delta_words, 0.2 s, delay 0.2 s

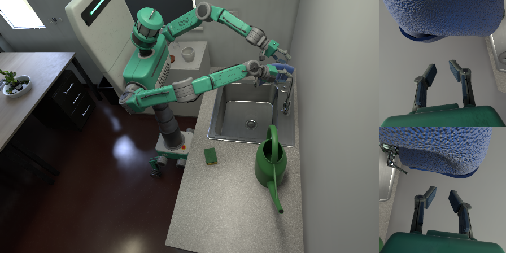R 351 890 924, 86 50 6, 50 -87 4, 30. L 386 892 1066, 74 50 -46, -42 87 27, 30. Base. Camera 1217, -13 79 60, 99 17 0

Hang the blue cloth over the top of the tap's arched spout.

R left 21 up 10 near 39 tipleft 1 L left 1 up 11 away 44 tipaway 1 tipleft 1 B500500500
